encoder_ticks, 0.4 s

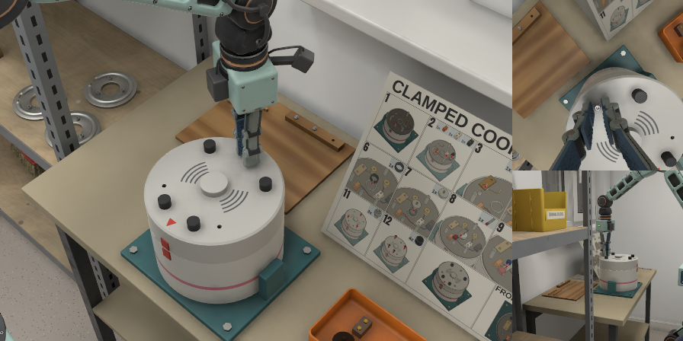R joints -4 26 -5 99 3 56 -164, 525 0 922, 0 0 -100, -31 -95 0, 15. Torso joints 289. Base. Camera 43 -602 1754, 42 51 -75, 76 -65 -2
2004,2343,1990,3171,2080,2681,182,15,289,0,0,2048

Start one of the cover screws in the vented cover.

1959,2347,1931,3169,2112,2683,479,0,289,0,0,2048
